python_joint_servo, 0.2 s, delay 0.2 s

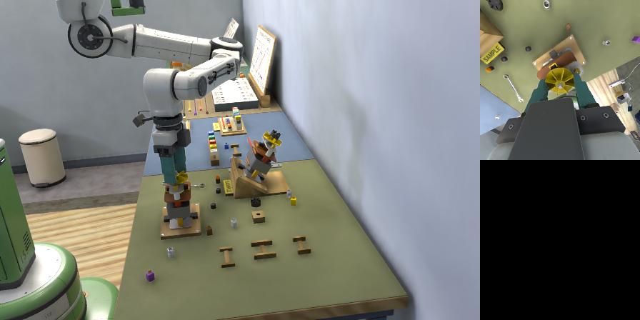R joints -9 76 97 124 -74 -91 -93, 527 -265 142, 1 0 -100, -38 -93 0, 53. Torso joints 439. Base. Camera 606 -1280 608, 8 91 -40, 99 -11 -6
arm.servo_j([-0.164, 1.334, 1.700, 2.160, -1.296, -1.595, -1.619])
arm.gripper.move(0.053)
torso.move(0.439)
base.move(0.000, 0.000, 0.000)

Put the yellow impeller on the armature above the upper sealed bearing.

arm.servo_j([-0.166, 1.334, 1.698, 2.159, -1.298, -1.596, -1.616])
arm.gripper.move(0.068)
